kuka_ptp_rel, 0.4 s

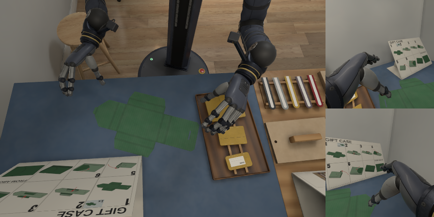R joints -5 28 -18 126 -21 -48 81, 532 -202 937, 67 31 -68, 72 -49 49, 96, tips 15 -12 123, 21 106 124, 4 106 125, -13 107 122, -28 104 102. L joints -1 12 5 125 40 -51 14, 534 178 986, 48 -57 -66, -85 -14 -50, 96, tips 15 12 123, 21 -106 124, 4 -106 125, -13 -107 122, -28 -104 102. Torso joints 719. Base. Camera 751 107 1501, -35 -9 -93, -26 96 1

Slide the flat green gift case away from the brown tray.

R: PTP_REL {A1 2.25, A2 -1.95, A3 -8.17, A4 -10.46, A5 -10.32, A6 10.50, A7 -4.37}
L: PTP_REL {A1 -6.84, A2 -10.13, A3 -15.42, A4 -7.93, A5 -43.50, A6 18.58, A7 15.30}
SET_torso({t1 -1.0})
